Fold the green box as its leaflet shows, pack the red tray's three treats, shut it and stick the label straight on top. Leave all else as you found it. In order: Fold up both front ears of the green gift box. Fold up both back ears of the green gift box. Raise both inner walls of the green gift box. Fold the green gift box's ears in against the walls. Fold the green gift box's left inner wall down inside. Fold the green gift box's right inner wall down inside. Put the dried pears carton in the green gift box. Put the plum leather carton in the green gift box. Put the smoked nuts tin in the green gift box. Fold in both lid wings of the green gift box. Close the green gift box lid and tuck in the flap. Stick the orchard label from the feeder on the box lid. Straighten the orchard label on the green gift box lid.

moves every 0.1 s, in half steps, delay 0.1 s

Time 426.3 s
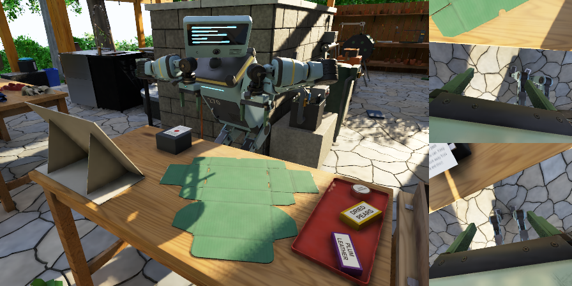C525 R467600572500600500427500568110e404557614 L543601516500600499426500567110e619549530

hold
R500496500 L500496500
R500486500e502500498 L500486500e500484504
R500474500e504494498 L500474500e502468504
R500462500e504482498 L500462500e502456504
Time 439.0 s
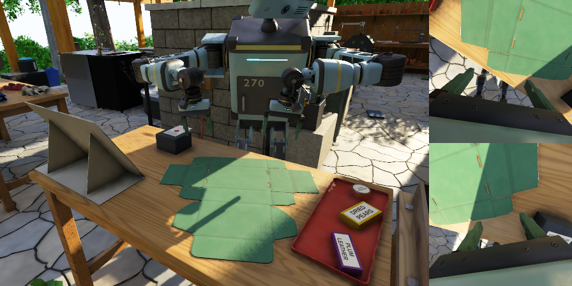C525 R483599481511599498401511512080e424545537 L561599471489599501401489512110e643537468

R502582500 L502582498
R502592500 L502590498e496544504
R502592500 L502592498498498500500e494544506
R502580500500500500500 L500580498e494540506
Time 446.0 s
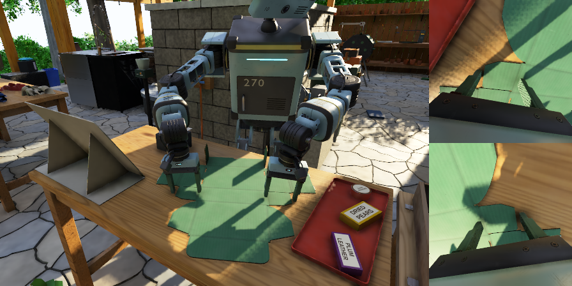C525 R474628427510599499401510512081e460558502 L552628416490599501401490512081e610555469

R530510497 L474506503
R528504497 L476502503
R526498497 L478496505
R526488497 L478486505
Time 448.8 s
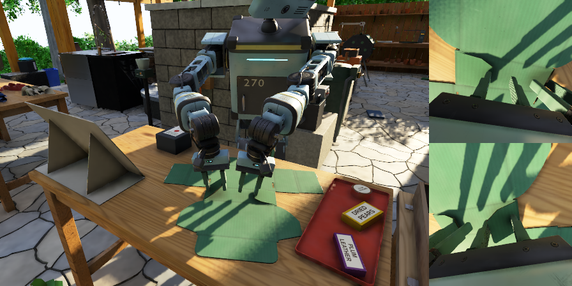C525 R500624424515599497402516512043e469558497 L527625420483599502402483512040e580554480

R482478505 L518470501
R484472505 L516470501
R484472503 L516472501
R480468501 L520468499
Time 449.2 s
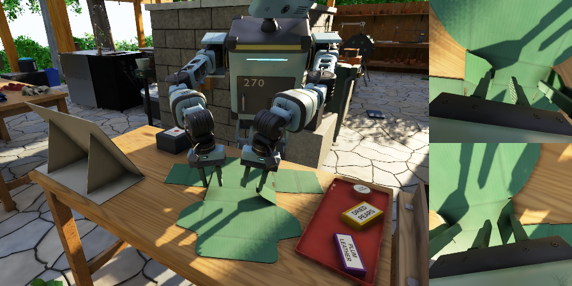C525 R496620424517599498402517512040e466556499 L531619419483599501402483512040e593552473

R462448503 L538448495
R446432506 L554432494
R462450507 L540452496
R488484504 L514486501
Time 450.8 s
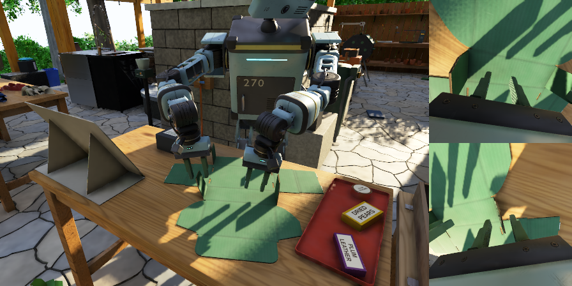C525 R486616428517599498402517513040e457554503 L532624420483599502402483513040e595554472

R524506499
R530496495e512492490
R532490493
R542496494 L500506502
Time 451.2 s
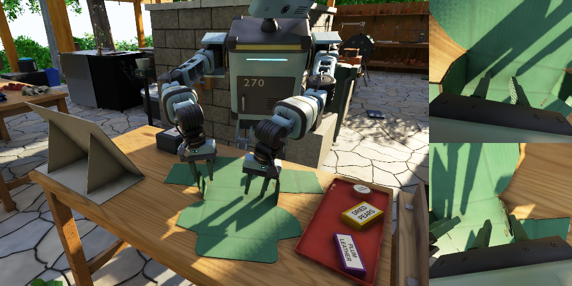C525 R490617427517599498402517513040e459555501 L532627420483599501402483513040e593556474

R552510494
R554528492
R546538492
R534540495
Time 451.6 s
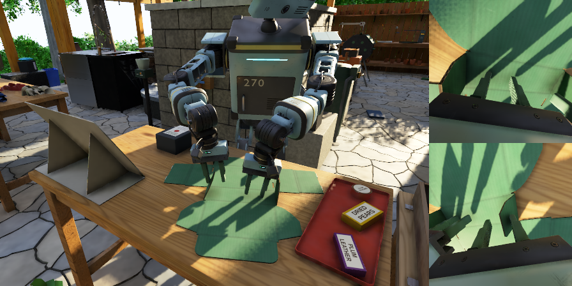C525 R501619426517599498402517513040e466556499 L532627420483599501402483513040e593556474

R522536497
R512526498
R504518498
R502514500
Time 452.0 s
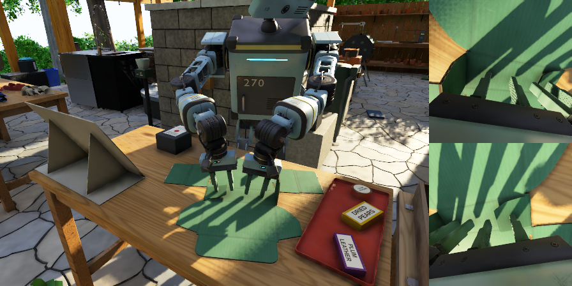C525 R506626425517599498402517513040e471559497 L532627420483599501402483513040e593556474

R498514500 L494506502
R480514503 L476506503
R460508504 L460500504
R446478506 L464470507
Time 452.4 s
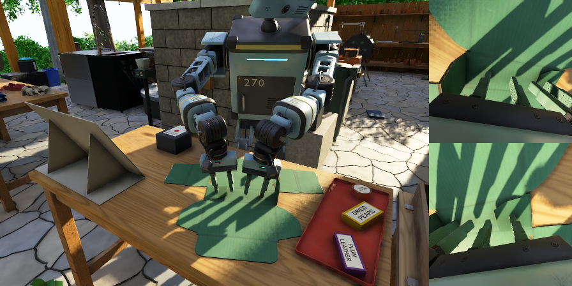C525 R505626425516599497402517513039e471560498 L531627420484599501402484513041e590556475

R444438506e449464512 L486434503
R448410506 L510406496
R444410510 L516400501
R452436508 L512424498
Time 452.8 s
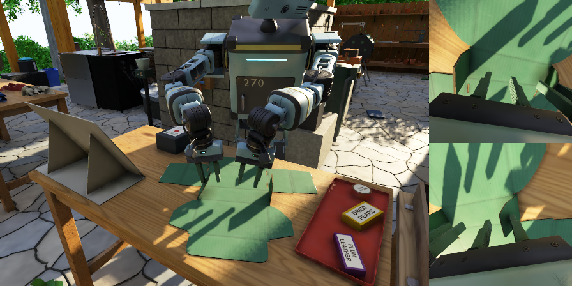C525 R494615426517599497402517513040e461554500 L527615421483599501402483513040e591550473

R474472503 L502466500
L500496500
hold
hold
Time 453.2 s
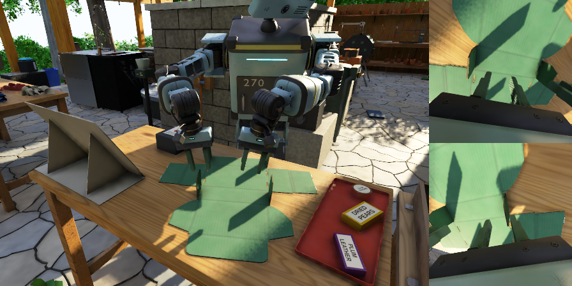C525 R487607427517598498402517513040e456550502 L528605421483598502402483513040e596545471

hold
R475498523500500502540 L532500511500500498540e549492484
R448496548 L565500521e595490474
R429496567502502504500 L591498528500500498500e621492477
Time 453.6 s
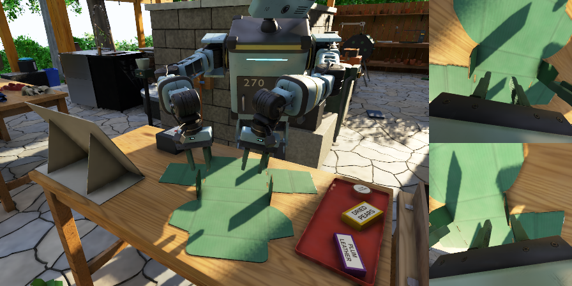C525 R486607429517599498402517513040e454550504 L531605421483599502402483513048e599545469

R423498575502502504500 L601498536500502496500e623492485
R421506581502500504500 L607502538e618494493
R427512583500500504500 L605504540502502496500
R437530580502500504500 L602508542500500496500
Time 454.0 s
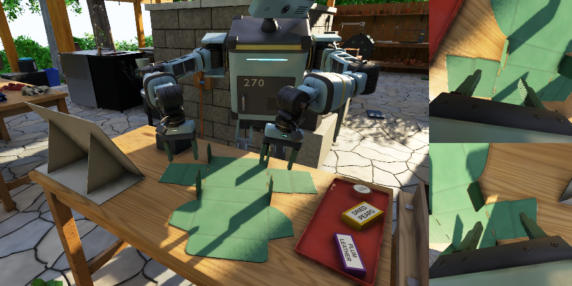C525 R470607445514599498402514514080e437550518 L551605428485599501402485514080e626543466

R447552572502502504500e457506564 L600518546500500494500
R466574547 L592534546
R483586521 L578552541502502496500
R496578506 L549574526e539526518
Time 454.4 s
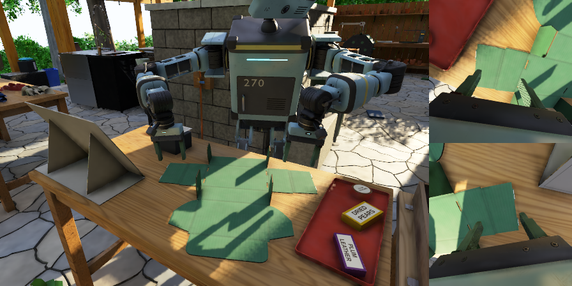C525 R459617460511599498402511515080e427552532 L572609438488599501402488514080e648544470

R502556500 L522586513e510532508
R514528497 L506574504e496532504
R526510497 L498552502e490524502
R532508495500498498500 L484526501
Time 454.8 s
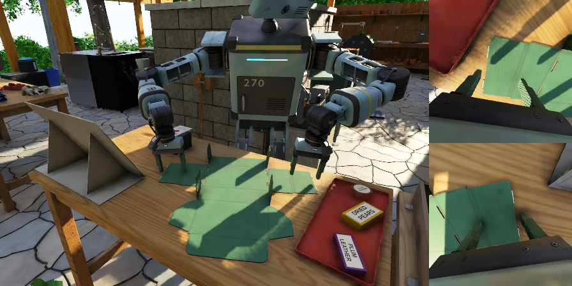C525 R458628460510600498402510515081e429556532 L579625442489599501402489514080e652551472

R532508497 L474508503
R520502497 L474504503
R516496497 L474502503
R516484497 L474498503
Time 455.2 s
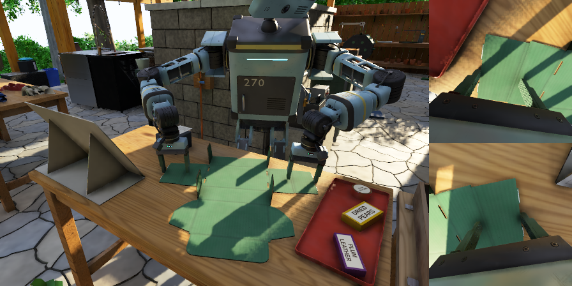C525 R461629460507600499401508515083e430556530 L578628442492600501401492514084e649552471

R520472497 L478490505
R526460495498498494506 L480480505
R534454495 L480468505500502508506
R540456494 L474460505
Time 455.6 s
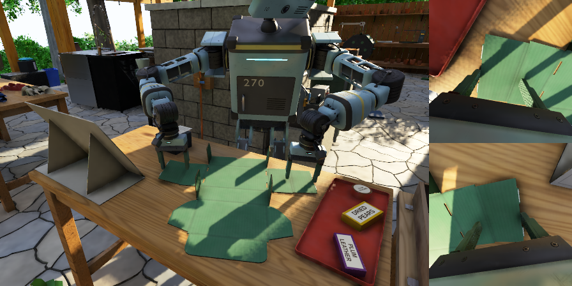C525 R461624460507600499401507515084e429555530 L576627442493600501401493514084e648551471

R546462494 L470456505
R558470492 L464456507
R560482490 L456460506
R518508497e500500498 L446468508e470486489
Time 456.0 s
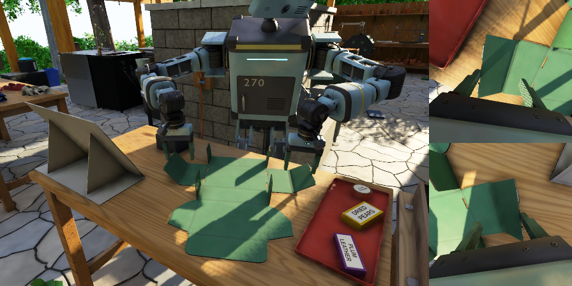C525 R468614459506600499401507515083e430552528 L574618442493600501401493514084e647548470

R466534505 L444482508e470490491
R440554508498498488500 L484504503
R444560508499500486500 L532528495
R476550503498500488500 L562550490504500510500
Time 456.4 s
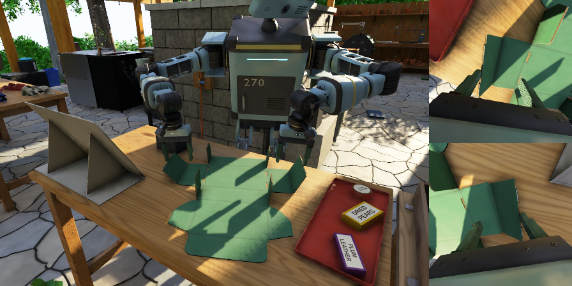C525 R463618460510599498402510514080e429552530 L567612443492600500401492514082e643544468

R508532498498500490500 L560554492504498512500
R524502495498500488500 L530546497502500510500
R528476495499500484492 L494532502500500510500
R530464495497500480500 L474502503502500512500
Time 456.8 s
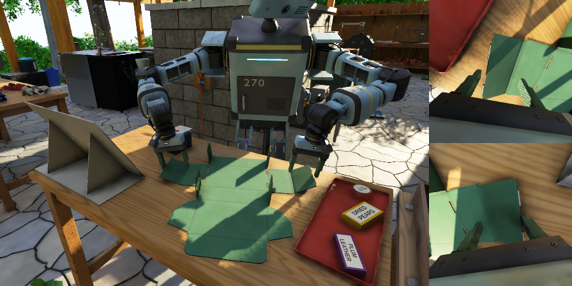C525 R462625460519598497403519514080e428556533 L578623442485599502402485514080e653551473

R532464497497500476489 L468476503503500516490
R532476497497500470500 L468464505503500520500e508492502
R530486497495500466492 L466464507503500524488e514496505
R526478497497500474500 L468474505505500530500e522508511
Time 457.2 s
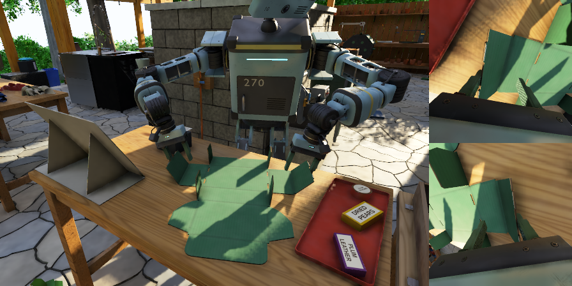C525 R469617459536593495408536514062e427555534 L572620442474596504405474514072e654551473

R524462497499500484495 L472484505505500532492
R532450493 L478474501503500526500
R544452494 L476458503503500516496
R556454492e509486476 L466450505
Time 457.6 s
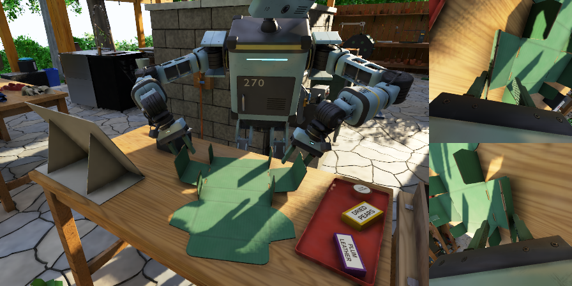C525 R474610458548588493413548513050e427555535 L566614443455589506412454513054e658553476

R566460491e511484472 L456450508
R574472491 L444454510
R578484489 L436460510
R574498489 L426472509e443484478
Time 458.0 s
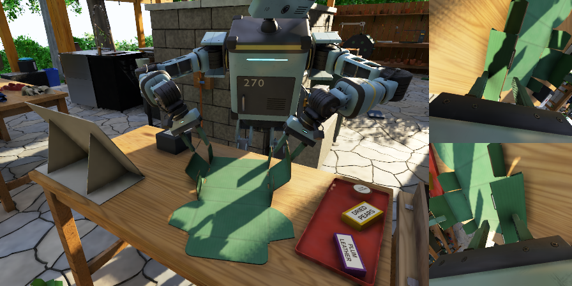C525 R488601456548588493413548513050e429552529 L557604445452588507413452513051e653550473

R556506492 L424484511
R502504500 L428496511
R446498508 L442504510
R411500513500500502500 L496502500
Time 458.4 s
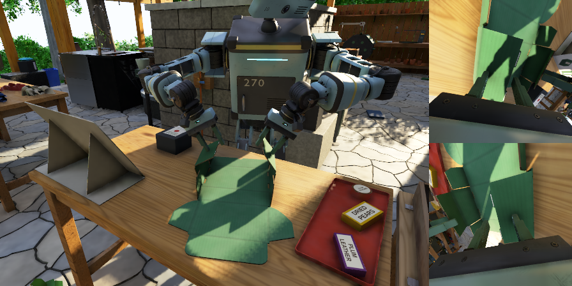C525 R498601454548588493413548513049e433554524 L541599447452588507413452513051e640548468

R405504514500500508510 L554498492
R415498513503500520500e481476523 L589500485498500498500e571490517
R430486509505500528514 L593504486498500492509
R440466506505500534500 L583498487497500482500
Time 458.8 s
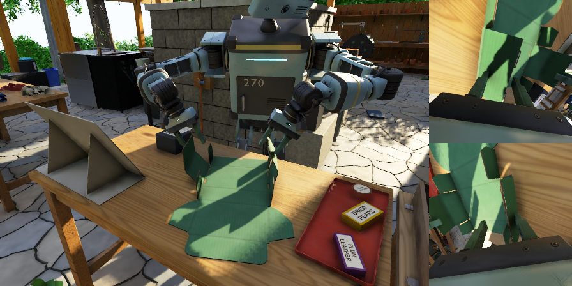C525 R480601458541591494410542514060e428551532 L549599446453588506413452513050e646548470

R452452506505500536508 L572488491497500472513
R478444503505500530500 L558466490495500466500
R498450500503500522500 L544452492495500464508
R504470498 L522444495495500470500
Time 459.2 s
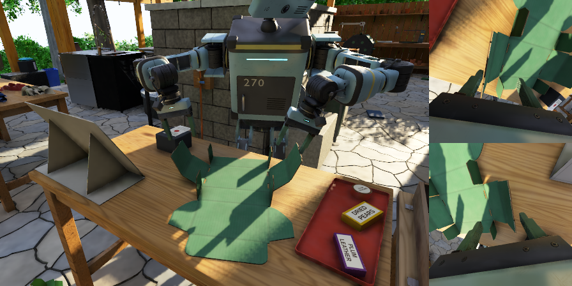C525 R470591459519598497403519515080e428543530 L565596444469595504406469514072e652542471

R502490500 L502450500497500478500e466452489
L494470502498500488500
R500500500
L500500500
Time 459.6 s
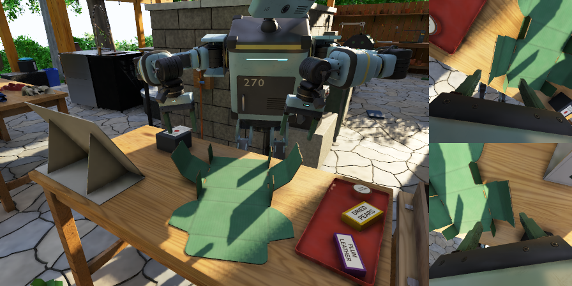C525 R470587459514599498402514515080e429541528 L567586443486599502402486514080e647532469

hold
hold
hold
hold
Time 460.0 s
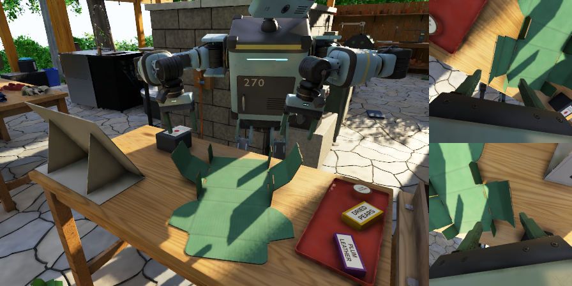C525 R471587459514599498402514515080e429541528 L567586443486599502402486514080e647532469

L498502500
hold
L500500500
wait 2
R513504517498474504515 L477506521498522502515
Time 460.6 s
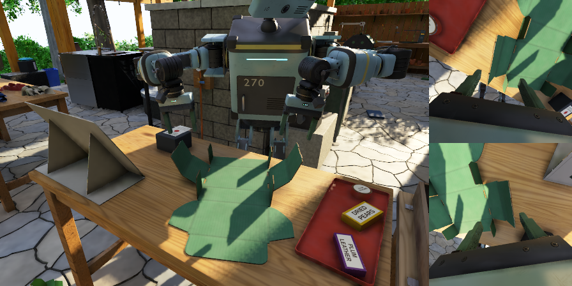C525 R471587459514599498402514515080e429541528 L567586443486599502402486514080e646532469

R527508535496448506500 L454512544494544502500
R532512543496440508500e496498506 L440516560492556504500
R532510541496440508500 L438516562492558504500
R533510539496440506500 L438518562494560504500
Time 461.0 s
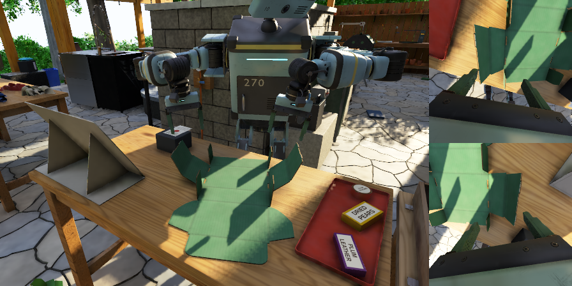C525 R475589465511599499402511484095e428542529 L558588451485599502410485540095e641534468

R531510539496440506500 L438518562494560504500e446508492
R531512539496438506500 L436522562494560504500e444508494
R531512537496438508500 L436526556492562506500e440512496
R531516533496440508500 L436536546492562506500
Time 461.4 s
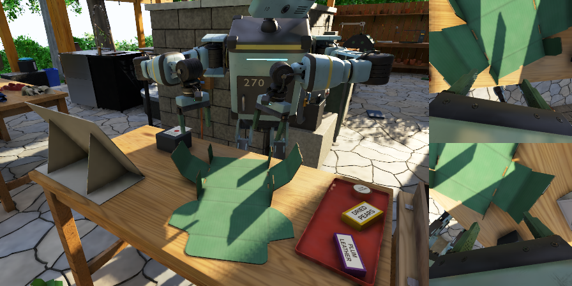C525 R482591473506600499419505442095e427542530 L544592465484599504437487577095e630536466

R531520529496440506500 L437546538494560504500
R529528523496440506500 L437552532494560504500
R529538519494440506500 L439558528492560504500
R527552515496446506500e506514490 L443562524492560506500
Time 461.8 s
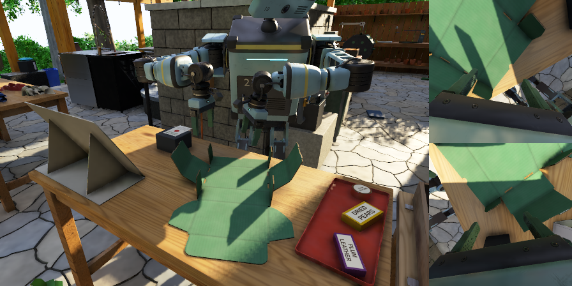C525 R489595479501600498453498412095e428544529 L530602473484598506479490597095e616542466

R522566509496456504500 L449566520494556506500
R512584502498474502500 L465582513496534504500e459540514
R506596502 L480592507e473542515
R502582502 L492578504
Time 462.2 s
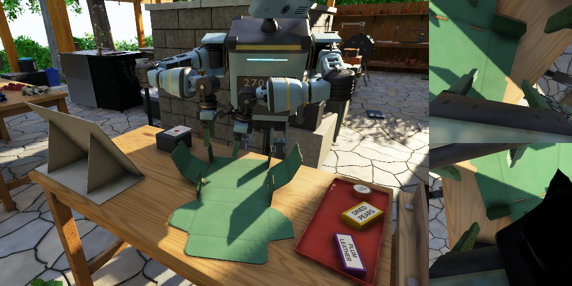C525 R493610482499600495484495401095e430550527 L520617477484598508516495599095e604551469

R500556500 L498554502
R500526500 L502528500
hold
R498502498
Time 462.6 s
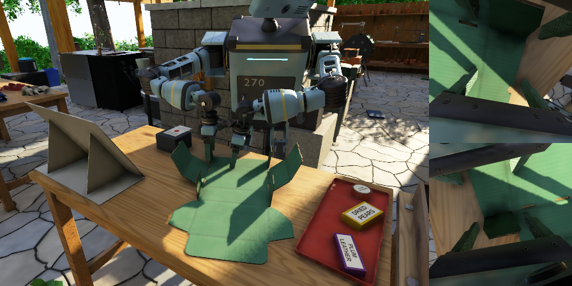C525 R494623482499600495484495401095e432555527 L519628478483598506516497599095e602556471

hold
R500500498
hold
hold
R498498494
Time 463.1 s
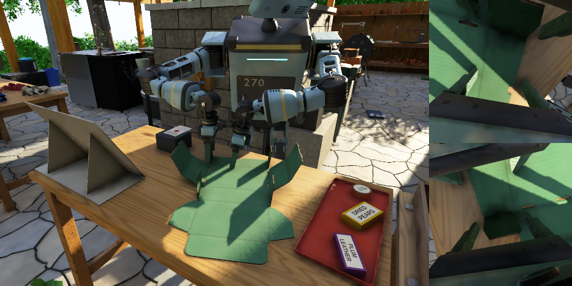C525 R494623482499600495484495401095e432556527 L519628478483598504516499599094e602556471

hold
hold
hold
R497498486 L502526502
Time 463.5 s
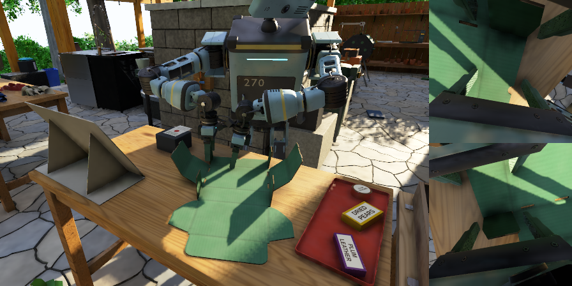C525 R493622482499600495484495401095e432555527 L519628478483598504516499599094e602556471

R495492474 L502532502
R495482472 L502534502
R495474474
R493468470
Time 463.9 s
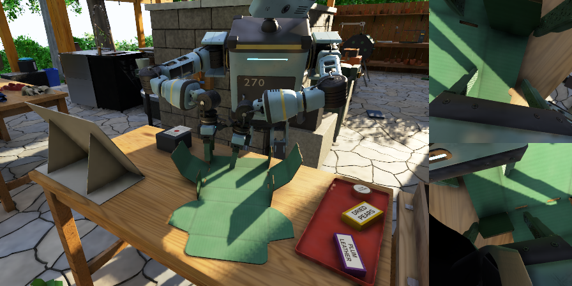C525 R493620478499600495484495401096e433555526 L518628478482598502516500599094e602556471

R491468464
R492470458
R490476456498500500483
R492484458
